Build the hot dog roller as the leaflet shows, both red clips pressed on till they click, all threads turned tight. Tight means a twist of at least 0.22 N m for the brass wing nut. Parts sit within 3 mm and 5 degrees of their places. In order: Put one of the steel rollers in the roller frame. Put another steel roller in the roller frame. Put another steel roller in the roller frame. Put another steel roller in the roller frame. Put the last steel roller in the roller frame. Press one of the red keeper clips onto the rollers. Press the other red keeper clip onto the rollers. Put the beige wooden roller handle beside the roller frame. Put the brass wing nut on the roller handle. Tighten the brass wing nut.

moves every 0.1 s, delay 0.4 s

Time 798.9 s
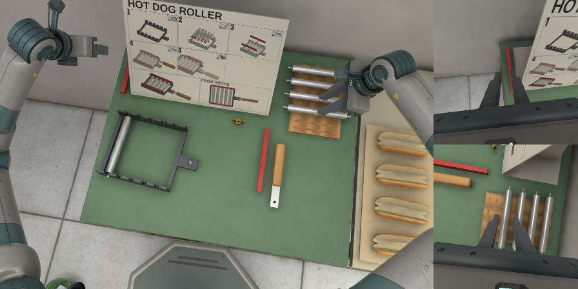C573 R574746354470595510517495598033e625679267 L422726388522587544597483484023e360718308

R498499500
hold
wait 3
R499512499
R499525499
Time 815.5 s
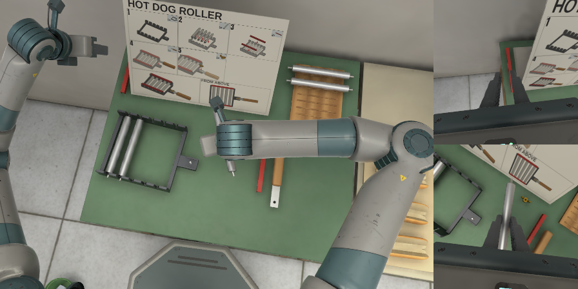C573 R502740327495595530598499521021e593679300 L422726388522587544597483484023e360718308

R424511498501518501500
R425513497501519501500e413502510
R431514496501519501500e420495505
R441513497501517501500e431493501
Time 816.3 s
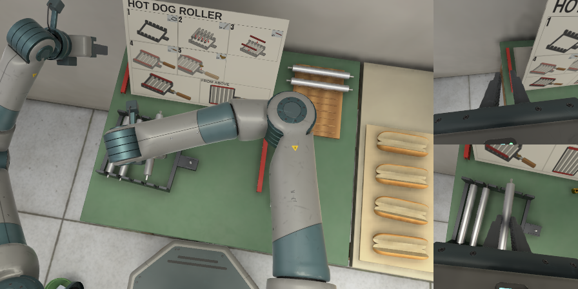C573 R455747327507595530598499482021e538683318 L422726388522587544597483484023e361718308

hold
hold
R501506499
R501513500
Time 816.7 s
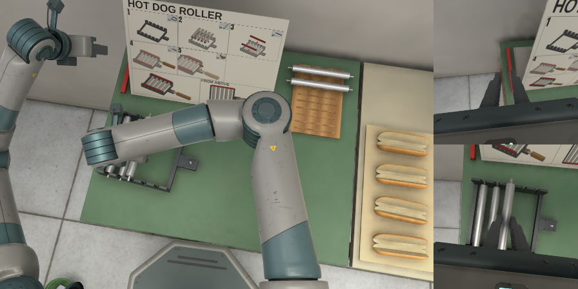C573 R447749327508595530597500474021e526682317 L422726388522587544597483484023e361718308

R502521500
R502524500
R502524499
R501519499
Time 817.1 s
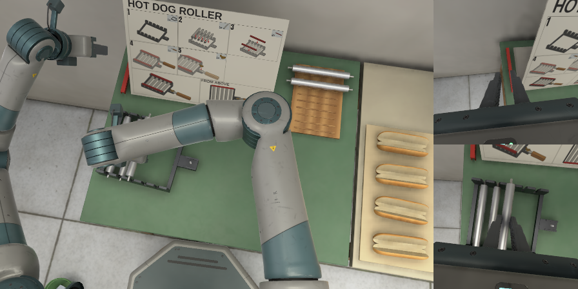C573 R447750327508595530597500474021e526682317 L422726388522587544597483484023e361718308

R500513498
R500508498500500500510
R500503499500500500505
hold
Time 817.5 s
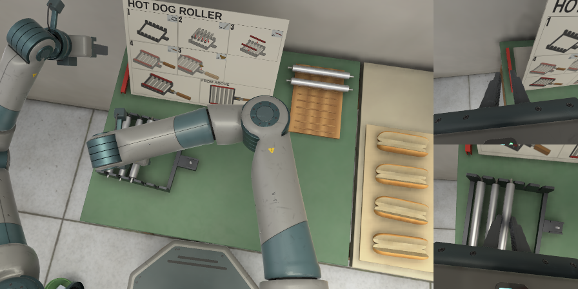C573 R448757327508595530597500474021e526687317 L422726388522587544597483484023e361718308

hold
R501499499
hold
hold
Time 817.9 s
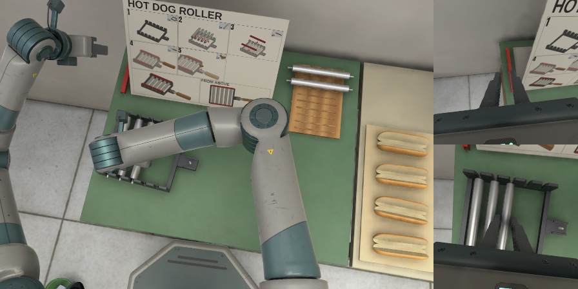C573 R448760327508595530597500474026e526689317 L422726388522587544597483484023e361718308

hold
hold
hold
hold
R502499498
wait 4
R501488499
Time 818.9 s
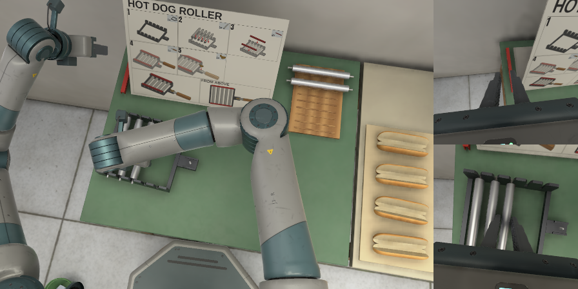C573 R447760327508595530597500474026e526689317 L422726388522587544597483484023e361718308

R504477500500499500500
R517467505500495500500
R532464511500490500500
R549468516500484500500
R561474518500479499500
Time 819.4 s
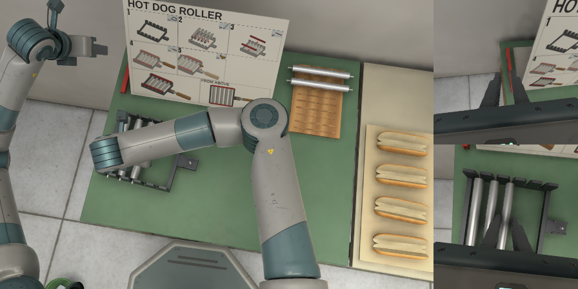C573 R448760327508595530597500474026e526689317 L422726388522587544597483484023e361718308

R568481518500476499500
R571485517500475499500
R572488516500475499500e590487480
R573489514500475499507e588488474
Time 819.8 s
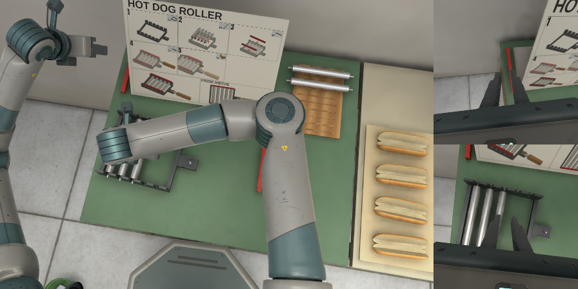C573 R455750329506595531598500482026e535682318 L422726388522587544597483484023e361718308

R573491513500475499500e587490468
R573493512500474499500e583491463
R573494513501474499500
R573495514501474499500
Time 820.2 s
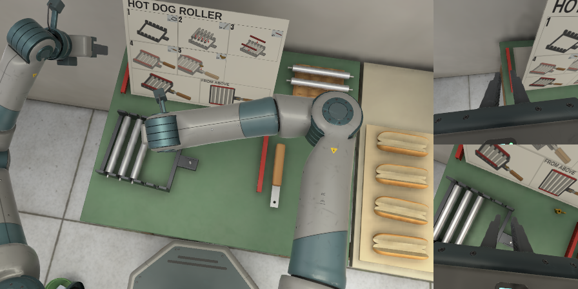C573 R476745335498595532600499508026e562677314 L422726388522587544597483484023e361718308

R573496514501475499500
R573496515500475500500
R573497517500475500500e555499452
R573498519501474500500e547499454
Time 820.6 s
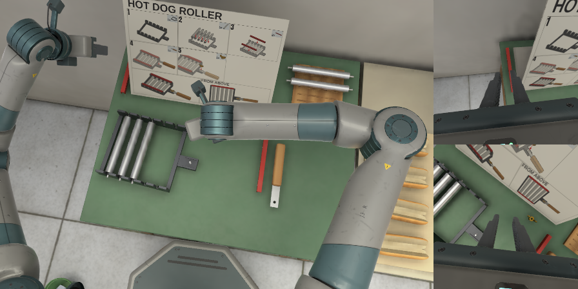C573 R498743339491595530594498535033e588674303 L422726388522587544597483484023e360718308

R572499521501474499500
R570499524501474499500
R568500527501474499500
R567501531501474500500
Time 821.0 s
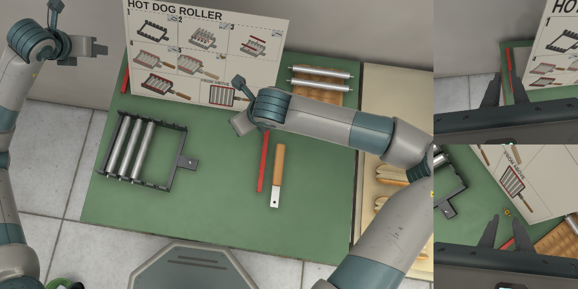C573 R521742344483595527581498559033e608674288 L422726388522587544597483484023e360718308

R565502535502474500500
R563502538502475500500
R560504542502475499500
R555506544502475499500
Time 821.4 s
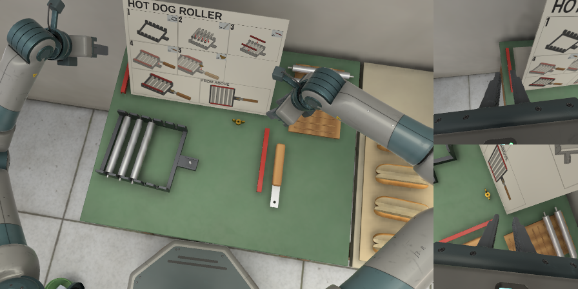C573 R543742351477595522562497579033e619674276 L422726388522587544597483484023e360718308

R548509543501478499500
R539510538501483499500
R525509526501490499500
hold
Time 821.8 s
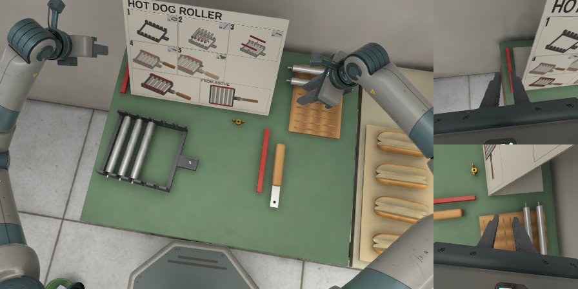C573 R563743362471594516538496592033e620676274 L422726388522587544597483484023e360718308

hold
hold
hold
hold
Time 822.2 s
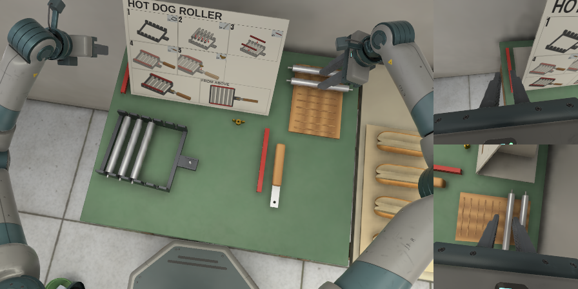C573 R577746374468594510519496598033e613679283 L422726388522587544597483484023e360718308

hold
hold
R499498500
hold
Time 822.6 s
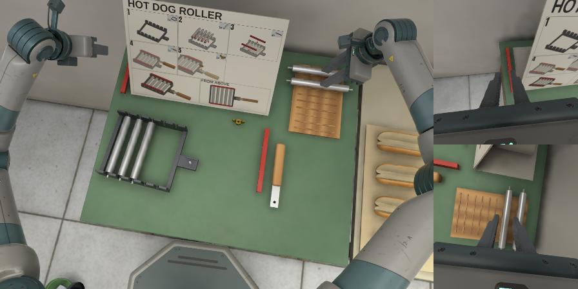C573 R578746375469594510518495598033e612679284 L422726388522587544597483484023e360718308

hold
hold
R499499499
hold
hold
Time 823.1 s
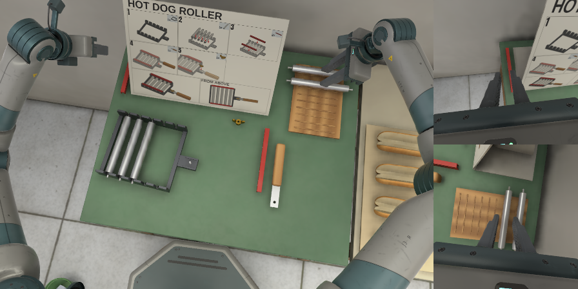C573 R578746376469595510518495598033e612679284 L422726388522587544597483484023e360718308

R499512499
R500524500
R500534500
R500535501
R500528500
R500521500
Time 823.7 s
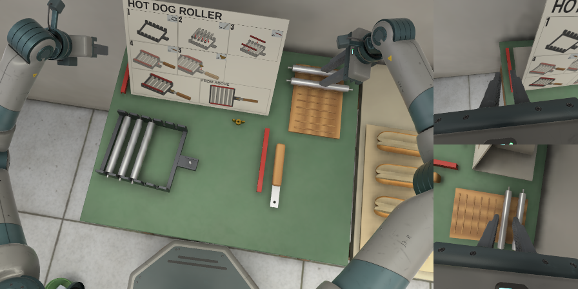C573 R578748376469595511518495598033e612679284 L422726388522587544597483484023e360718308

R500512499
hold
hold
R500500499
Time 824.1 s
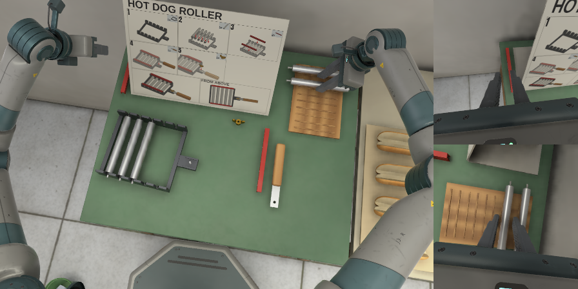C573 R578758377469595510518495598033e610684285 L422726388522587544597483484023e360718308

R500500499500500500478
hold
hold
hold
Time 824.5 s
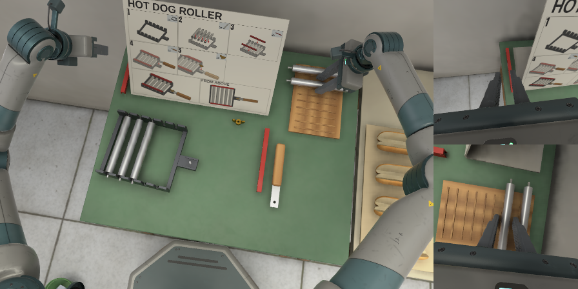C573 R578760377469595510518495598033e610686285 L422726388522587544597483484023e360718308

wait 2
R500491499e498495502
R500483496500501500500e502490499
R499474484500508500500e516483486
R498470467500516500500
R497468453499523500500
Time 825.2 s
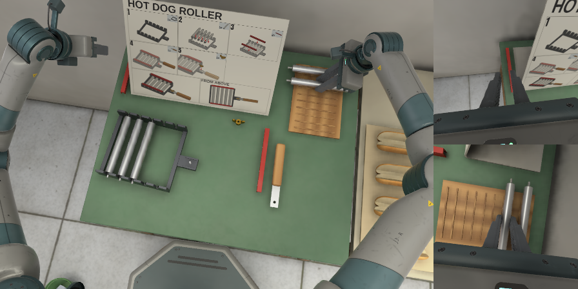C573 R578761377469595510518495598021e610686285 L422726388522587544597483484023e360718308

R494469444499526501500
R489471440499527502500
R483475440499527502500
R475477441499527501500
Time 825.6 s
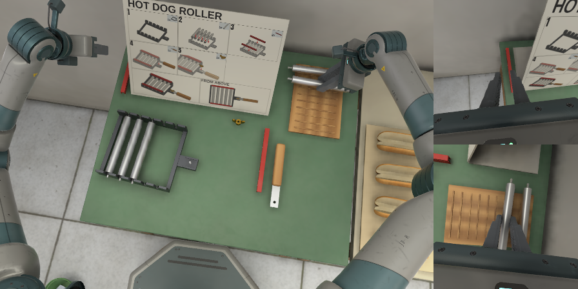C573 R578755374470595512524495597021e614682281 L422726388522587544597483484023e360718308

R467479443499527501500
R458481447499527501500
R449485451499527501500
R441488457499526502500e493493513
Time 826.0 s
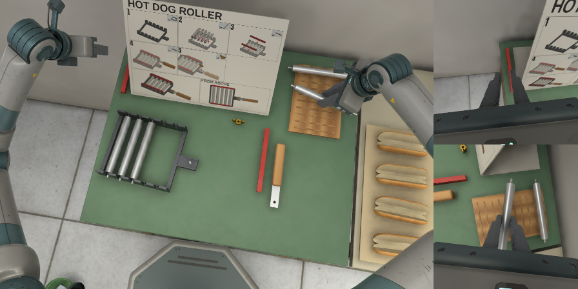C573 R575746356475595520550495586021e626676265 L422726388522587544597483484023e360718308

R434491463499525502500e483492530
R430493469499524501500
R427496474499523501500
R425498480499521501500
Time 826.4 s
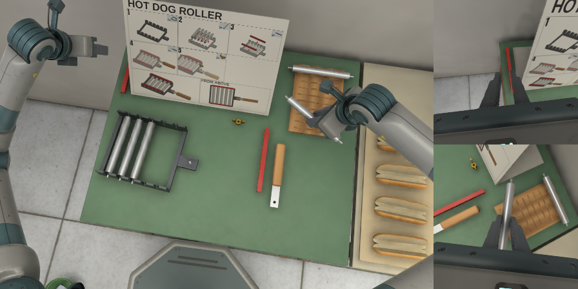C573 R564741340481595526573496568021e631674257 L422726388522587544597483484023e360718308

R424500483499520501500
R423502486499519501500e436501570
R423503489500519501500e427502569
R422504491500518501500e421503565
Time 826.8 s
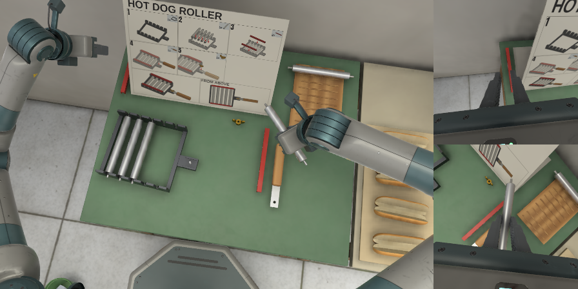C573 R543739330488595530588497547021e625671268 L422726388522587544597483484023e360718308

R422505493500518501500e416505560
R423507494500517501500
R423508495500517501500
R424509496501517501500
